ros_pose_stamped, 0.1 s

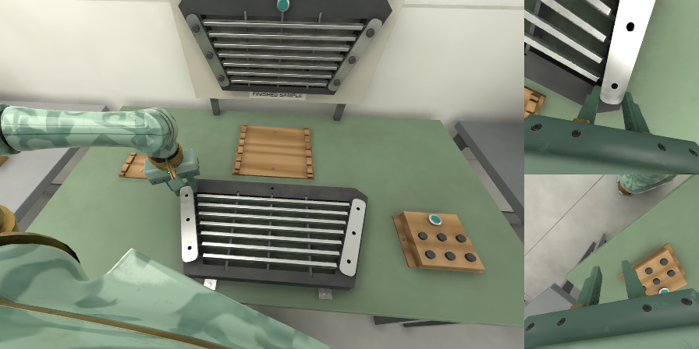R 340 -388 152, 0 0 -100, 10 100 0, 32. L 335 344 62, 2 -2 -100, -61 79 -2, 34. Base. Head 23 53. Camera 124 29 545, 56 24 -80, 40 -92 0
right_pose: {position: {x: 0.3403, y: -0.3877, z: 0.1520}, orientation: {x: 0.049, y: 0.999, z: 0.000, w: 0.001}}
right_gripper: {position: 0.0320}
left_pose: {position: {x: 0.3351, y: 0.3437, z: 0.0622}, orientation: {x: -0.325, y: 0.946, z: -0.011, w: 0.004}}
left_gripper: {position: 0.0336}
base: {forward: 0.0000, left: 0.0000, turn_left: 0.000}
head: {pan: 0.408, tilt: 0.920}

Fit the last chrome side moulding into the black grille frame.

right_pose: {position: {x: 0.3402, y: -0.3876, z: 0.1521}, orientation: {x: 0.049, y: 0.999, z: 0.000, w: 0.001}}
left_pose: {position: {x: 0.3350, y: 0.3445, z: 0.0588}, orientation: {x: -0.325, y: 0.946, z: -0.005, w: 0.004}}
left_gripper: {position: 0.0000}
head: {pan: 0.407, tilt: 0.919}
